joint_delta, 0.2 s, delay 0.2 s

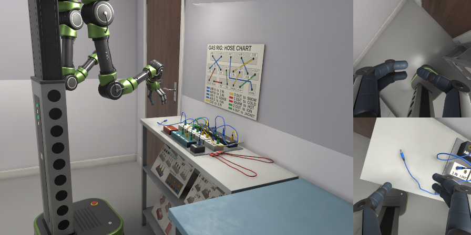R joints -10 4 110 30 -103 91, 510 -112 995, 26 -13 -96, 22 -96 20, 85, tips 0 -52 146, 12 50 147, -12 50 147. L joints 26 -14 141 27 -110 100, 358 342 1058, 11 33 -94, 48 -84 -24, 16, tips 0 17 130, 12 -16 131, -12 -16 130. Torso joints 743. Base. Camera -449 -1573 1334, 59 77 -24, 80 -60 3

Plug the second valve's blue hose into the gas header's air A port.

R432454543363520276463t500520485i500480484m500480484 L500500500500500500501t500500500i500501500m500501500 B500500500
